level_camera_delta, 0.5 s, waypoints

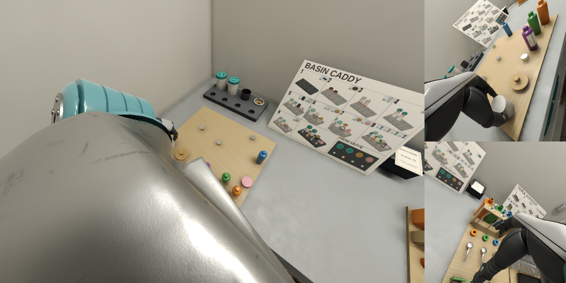R 536 337 -155, 1 100 0, 83 -1 56, 96, tips 15 -12 123, 21 106 124, 4 106 125. L -185 491 345, -1 100 0, -91 -1 -41, 23, tips 15 -19 124, 15 -71 126, 6 -43 69. Base. Camera 539, 0 82 57, 100 0 0

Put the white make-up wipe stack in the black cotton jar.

R500500501500500501500 L540460530500489500485t500494499i500506499m500500498
